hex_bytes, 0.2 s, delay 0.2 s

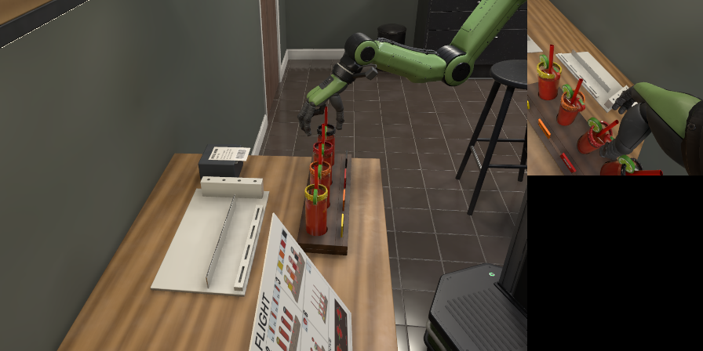R 124 599 1138, 2 100 -2, -98 1 -19, 70, tips 15 4 125, 24 89 125, 6 90 126, -10 40 66. Base. Camera 1644, -3 55 84, 100 6 0

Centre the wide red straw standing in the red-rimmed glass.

8017FF7CA800800800447800800800800800800800800800800800800800800800
